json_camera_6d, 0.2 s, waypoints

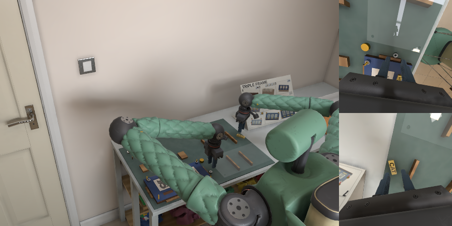R 447 99 1949, -2 85 53, -56 43 -71, 31. L 227 269 1670, -1 85 53, 46 48 -75, 29. Base. Camera 1188, 1 -85 -53
{"right": {"position": [0.447, 0.099, 1.949], "rotation": [0.828, 0.311, -0.467, -0.561, 0.428, -0.709], "gripper": 0.031}, "left": {"position": [0.227, 0.269, 1.670], "rotation": [0.890, -0.231, 0.393, 0.456, 0.478, -0.751], "gripper": 0.029}, "base": [0.000, 0.000, 0.000]}

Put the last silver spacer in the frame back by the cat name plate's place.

{"right": {"position": [0.455, 0.095, 1.956], "rotation": [0.813, 0.322, -0.485, -0.581, 0.420, -0.697], "gripper": 0.031}, "left": {"position": [0.226, 0.269, 1.669], "rotation": [0.890, -0.231, 0.393, 0.455, 0.478, -0.751], "gripper": 0.029}, "base": [0.000, 0.000, 0.000]}
